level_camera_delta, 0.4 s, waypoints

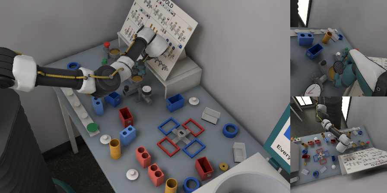R -46 1062 1102, -1 100 1, -86 -1 51, 27, tips 16 19 106, 17 76 107, 6 45 64, -10 42 58, -22 41 52. Base. Camera 1186, 0 74 67, 100 0 0

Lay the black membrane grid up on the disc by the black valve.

R511517502500500499485t500504499i501496499m500500500r500500500l501499501 B500500500
